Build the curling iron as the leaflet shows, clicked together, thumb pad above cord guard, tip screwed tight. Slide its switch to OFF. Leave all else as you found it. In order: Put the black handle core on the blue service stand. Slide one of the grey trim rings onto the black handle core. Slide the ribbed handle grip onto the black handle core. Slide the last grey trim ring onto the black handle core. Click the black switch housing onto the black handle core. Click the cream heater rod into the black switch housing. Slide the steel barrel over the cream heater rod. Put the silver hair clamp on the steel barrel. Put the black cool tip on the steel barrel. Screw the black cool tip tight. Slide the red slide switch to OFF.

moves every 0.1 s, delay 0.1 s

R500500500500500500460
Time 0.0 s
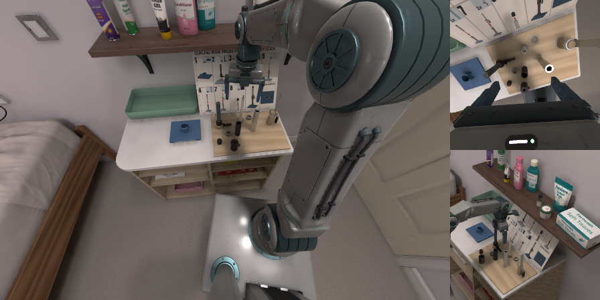C558 R520603379500600500599500487110e541523297

R496497501500500500460
R490493502500500500460
R479493505500500500466
R466497508
R460502509
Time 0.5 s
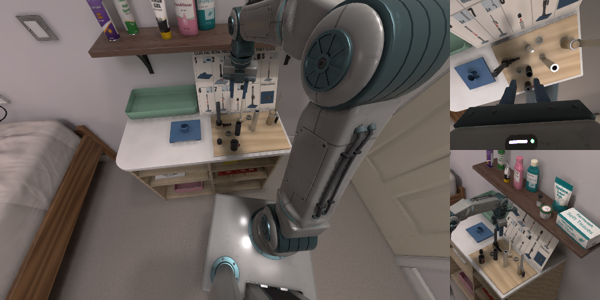C557 R513601381500600500599500487036e539524298

R461504508
R468504507
R475504506
R485502504
hold
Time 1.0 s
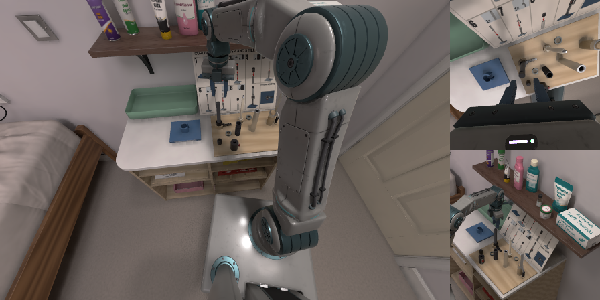C558 R496603385500600500599500487036e534527307

R499500500
hold
hold
R500507500
R500518501
R499528502500501500500
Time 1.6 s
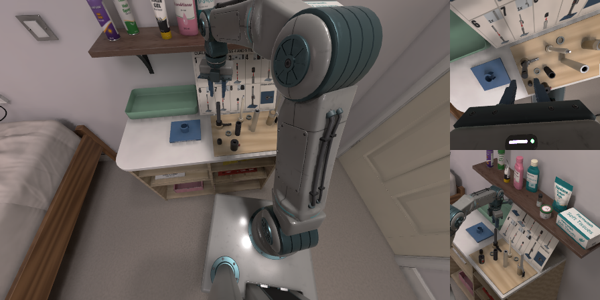C557 R495604385500600500599500487036e533528308

R500532501
R500531500
R500529499
R500524500
R500517500
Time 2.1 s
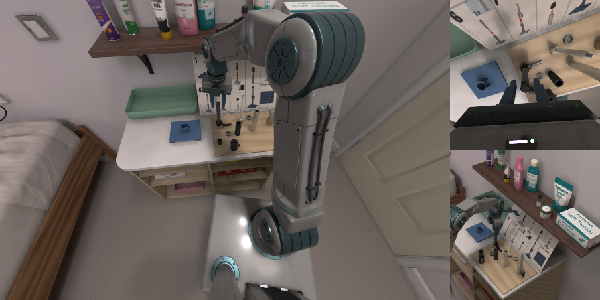C558 R495620385500600500599500486036e532530312

R500510500
hold
R500501500
R500500500500500500464
hold
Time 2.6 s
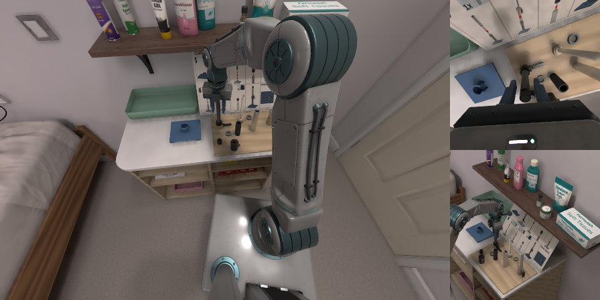C558 R495625385500600500599500486036e531531313

hold
hold
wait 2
R500487500
R500473500
R498461499
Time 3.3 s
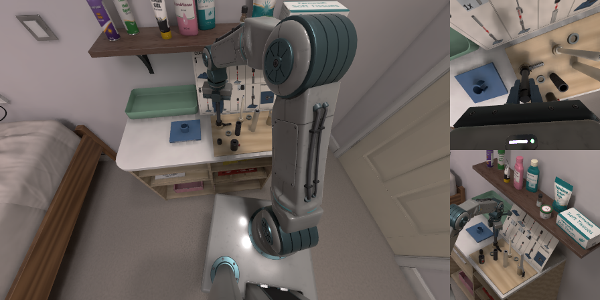C558 R495623385500600500599500486017e532531313

R495457499
R487462498
R477474496
R464487494
R454497492
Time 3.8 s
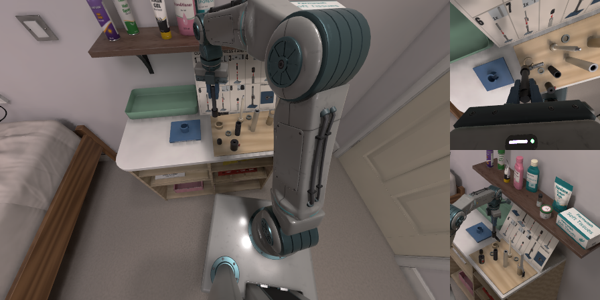C558 R489604384500600500599500486017e531529309

R447506491
R446511491501501500500
R452512492
R460510493
R470507496
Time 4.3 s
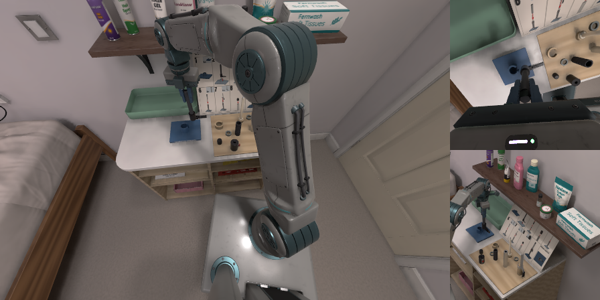C558 R463607380501600500599499485017e519534314

R478505497
R488502498
hold
hold
hold
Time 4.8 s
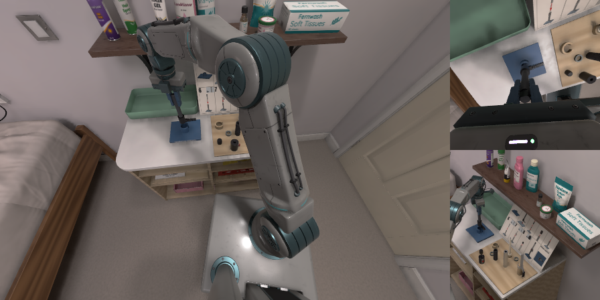C558 R453609378500600501599500486017e514537316

R501507500
R501513499499500500500
R500514500
R500510500
R500507500
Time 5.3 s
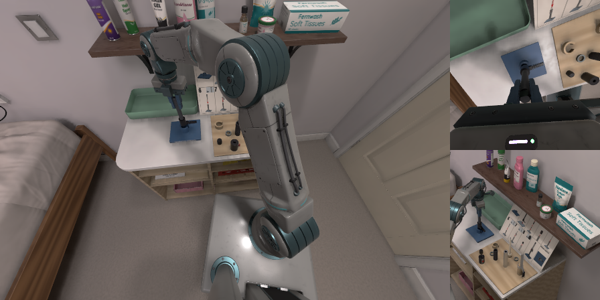C558 R453613378500600500599500485017e513538317

R500506500
R500505500
R500505500
R501509500
R500515500
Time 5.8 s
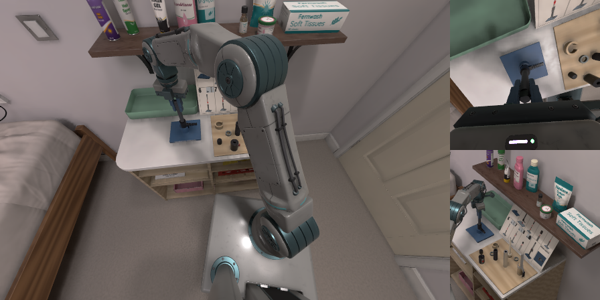C558 R453617378500600500599500485017e513539317

R500516500
R500513499
R501508499
R500505500
R500503500
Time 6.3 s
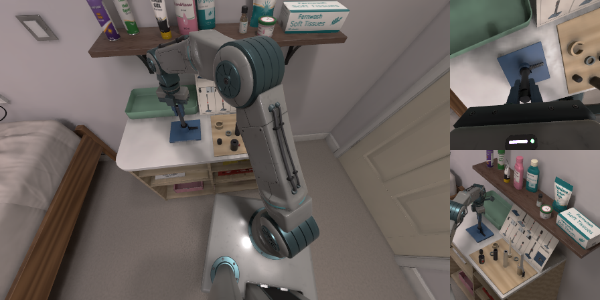C557 R453624378500600500599500485017e512540318

hold
hold
R500500500
hold
hold
R500500500
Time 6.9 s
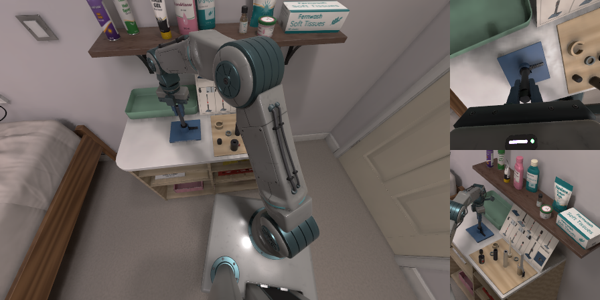C557 R453624378500600500599500485017e512540319

R500500500500500500517
hold
hold
hold
R500493500
R500477500
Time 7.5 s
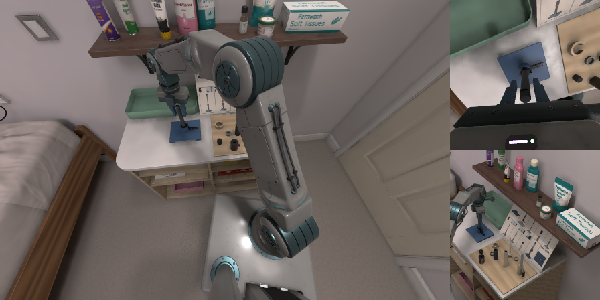C558 R453624378500600500599500485034e512540319

R501462499
R501457499
R503461500500499500500
R509471499499497500500
R518484498497492500513
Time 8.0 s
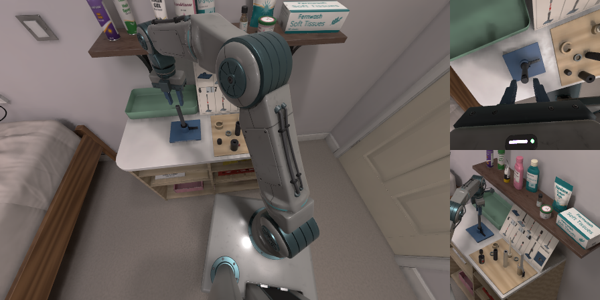C557 R454606378500600500599500486034e514537315

R528500496493484500500
R536515495490477500500
R539524494488471499500
R539527494488468497500
R537527494488467495500
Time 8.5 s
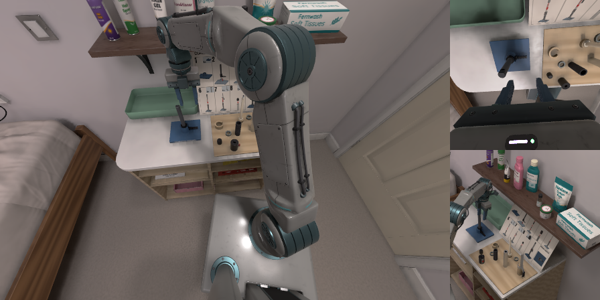C557 R469608376502599487598500519047e522535316

R537527495488467494500
R538526496489467493500
R539528496490467491500
R541529497492467490500
R542531498493470490500
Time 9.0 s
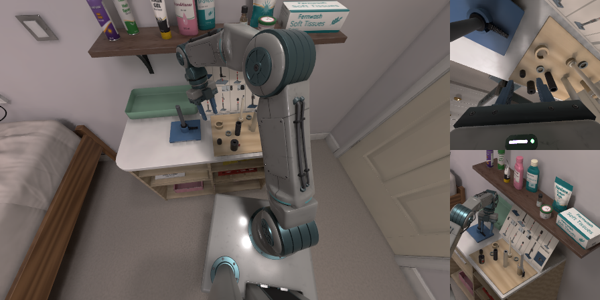C558 R489623373526593475569500572047e525539323

R538532498495476492500
R530530499497484494500
R520525499499492497500
R511519499500497499500
hold
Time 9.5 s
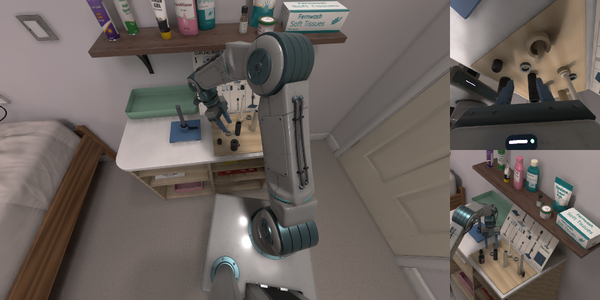C558 R507638372546587481537501593047e527541326

R500502500
hold
R500500500
R500504500
R501513500501500499500
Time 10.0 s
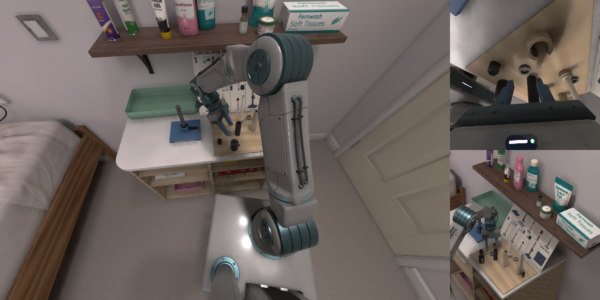C558 R508641372546587481537500593047e527541327

R501519501
R500518500
R500513500
hold
hold
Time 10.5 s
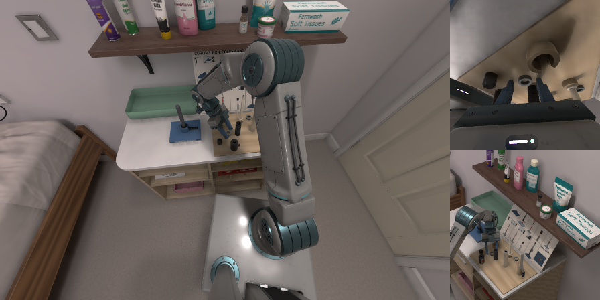C558 R508649372547586482537499593047e525544330

R500500500500500500460
R500500500500500500460
R500500500500500500461
hold
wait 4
R499488500
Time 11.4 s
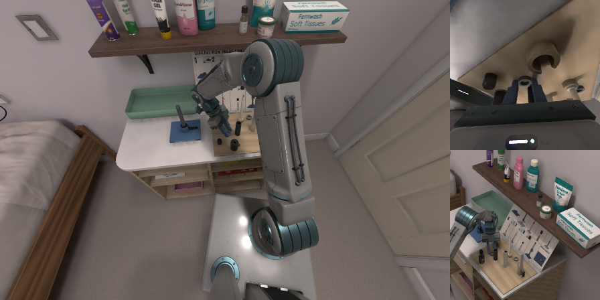C558 R508649372547586482537499593028e525545330

R495474501500499500500
R484463502500497500500
R471459503500493500500
R460456504500488500500
R454456504500484500500
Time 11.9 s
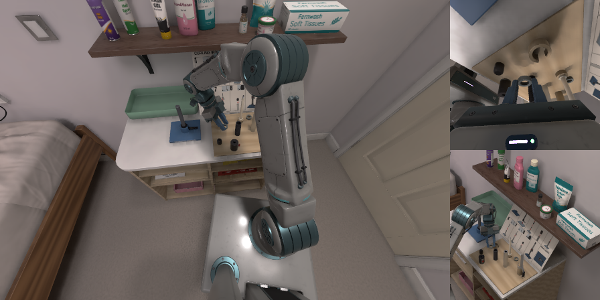C558 R501635373548587485532499595028e524541325

R451457505499481500500
R451458506499479500500
R452459506500479500500
R453461506501480500500
R456466505500483500500
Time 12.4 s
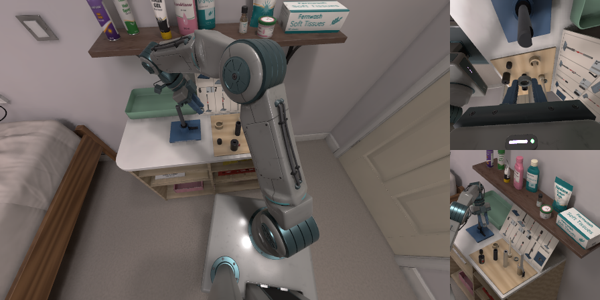C558 R476612376550587501498500600028e514542322

R461474505500487500500
R468486504500491500500
R475498503500494500500
R484510502500496500500e489512506
R492515501e495508506
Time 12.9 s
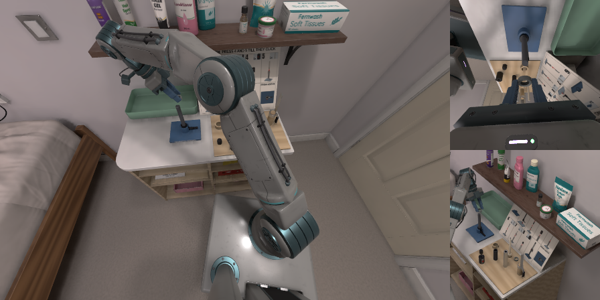C557 R457601378548587511476500597028e502549323

R497511500e498504503
R499504500e499501501
Re500500501
hold
hold
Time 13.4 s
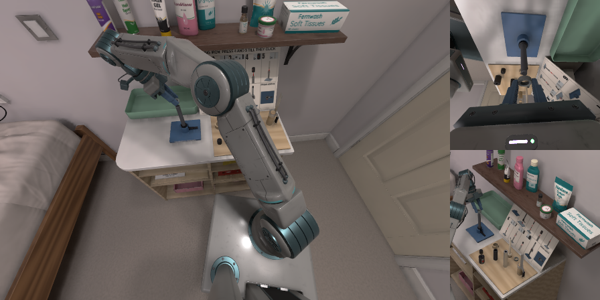C558 R454605379548587512475500597028e500551324

R500506500501500499500
R500512501
R500512501501500499500
R501508500
R500505499
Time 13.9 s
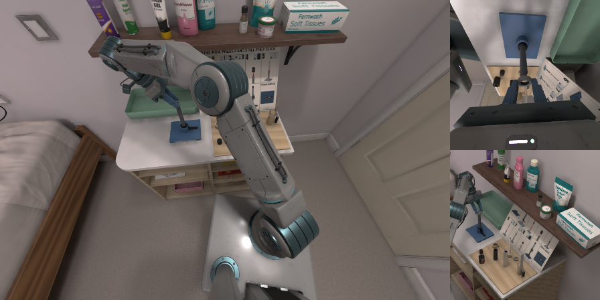C558 R454608379549586513475500597028e500552325

R500505500
R500511500
R500518500
R500525500
R500530500
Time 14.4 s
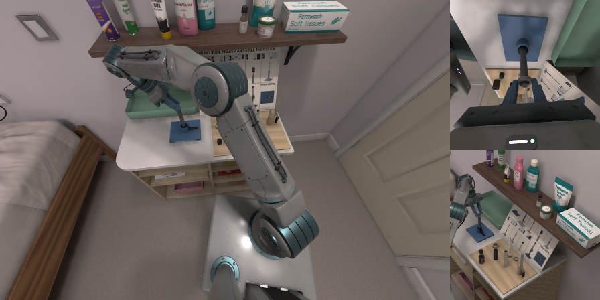C558 R454614379549586513475499597028e500552326

R500532500
R500532500
R501529500
R500526500500500501500
R500521500
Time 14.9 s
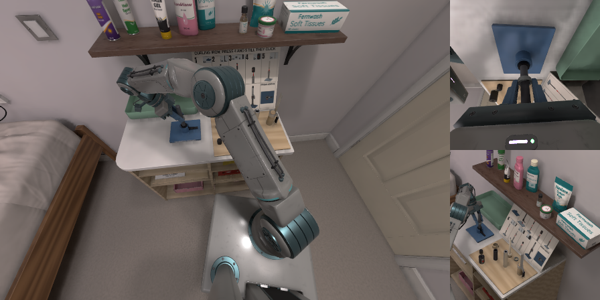C558 R454630379549586513475499597028e499556328

R500516500
R500510499
R500506500
R500503500
hold
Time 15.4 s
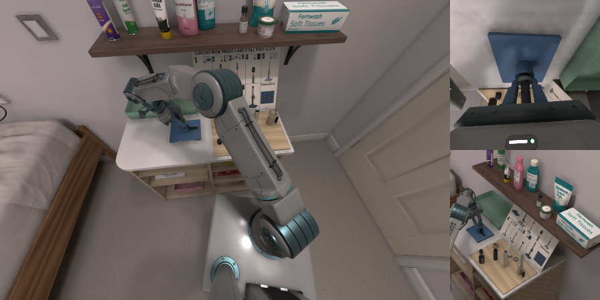C557 R454638379549586513475499597028e498558330

hold
R500500500
hold
hold
hold
R500500500500500500517
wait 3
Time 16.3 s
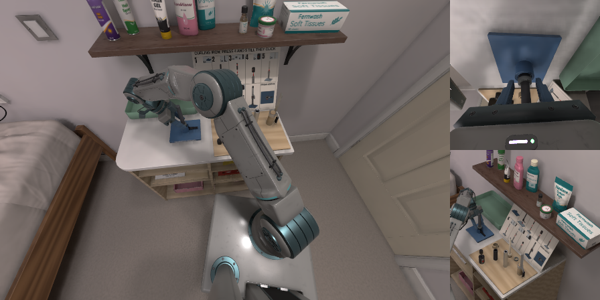C558 R454638379549586513475499597045e498559330

R501493500
R501475500
R500457500
R500444500
R500442500
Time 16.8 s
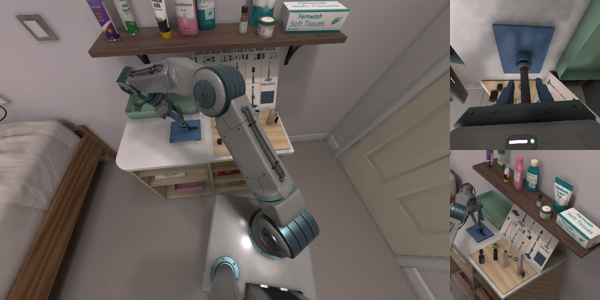C557 R454625379549586513475499597045e499555328

R501447500
R504458500
R510470499
R521482498499500502500
R537494497498500506500
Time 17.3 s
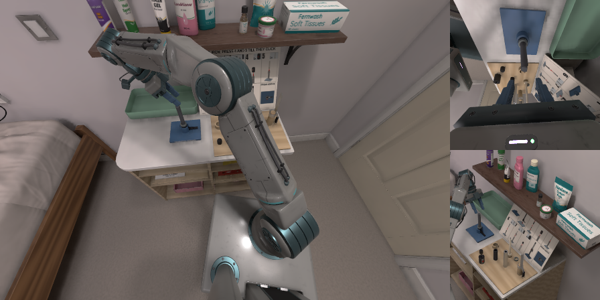C558 R457603378548587513475499597045e501549323

R550504496497500511500
R557513495496500514500
R559519494495500516500
R560521494495500518500
R560520494495500518500
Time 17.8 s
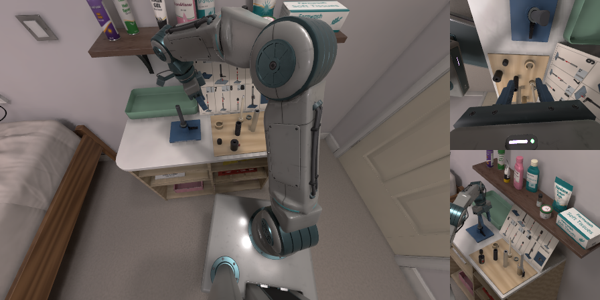C558 R485608376527596507475500597045e527532313

R558519494495500516500
R553519495496500514500
R546519495497500510500
R536519496498500506500
R524519498
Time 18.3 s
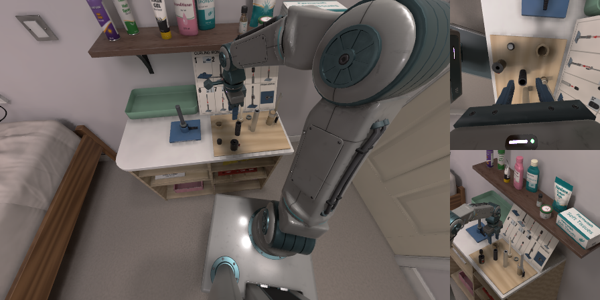C557 R513619373502600501475500597045e544524300

R514515499499501501500
R506508500
R501502500500500500500
hold
hold
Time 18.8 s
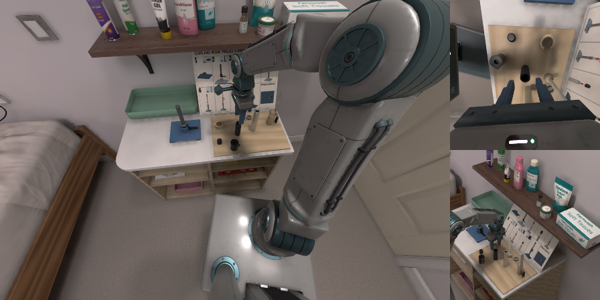C558 R518624373500600500475500597045e547524301

R500512500
R500524501
R500529501
R500527500
R500522499
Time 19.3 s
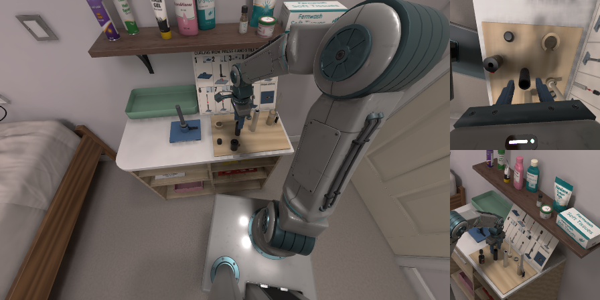C558 R518634373500600500475500597045e548526305

R500516499
R500508500
hold
hold
R500499500500499500460
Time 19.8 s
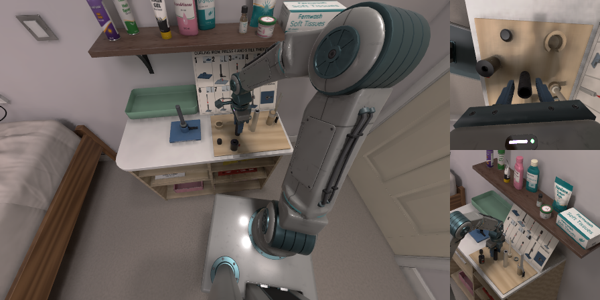C558 R518639373500600500475500597045e548528309

R500500500500499500460
R500500500500500500460
hold
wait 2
R500487500
R500473500
